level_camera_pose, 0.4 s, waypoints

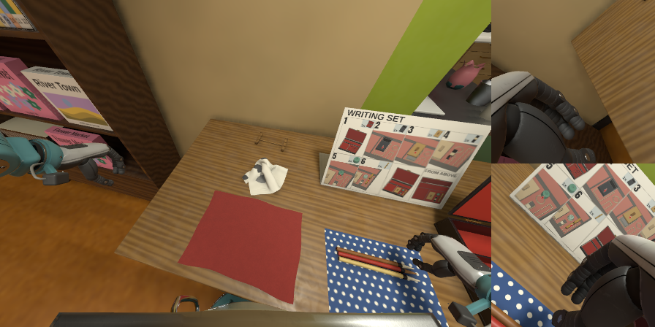R 445 477 104, 5 98 20, 23 -20 95, 19, tips 14 30 124, 21 64 125, 4 64 125. L -359 357 270, 0 100 1, -13 1 -99, 23, tips 15 -28 124, 21 -66 125, 4 -66 125. Base. Head 0 49. Camera 1363, 0 75 66, 100 0 0
R611619276505598520523480595019t500500500i500500500m500500500 L410589317500600501487501401023t500500500i500500500m500500500 B500500500 E500500

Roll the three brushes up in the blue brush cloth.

R610619279505598520522480595019t500501500m500499500 Lm499500499 B493498496
